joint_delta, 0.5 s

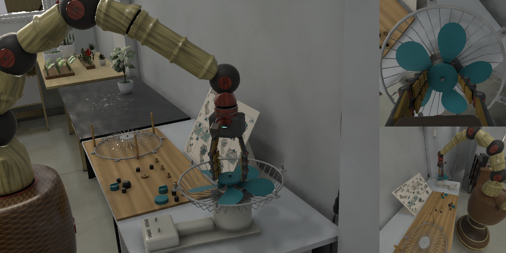R joints 22 28 23 75 0 53 -71, 652 -249 910, 0 0 -100, 75 -66 0, 69. Torso joints 169. Base. Camera 207 -1337 1476, 28 90 -33, 94 -32 -8

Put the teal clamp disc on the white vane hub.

R500503502500500495499511 B500500500
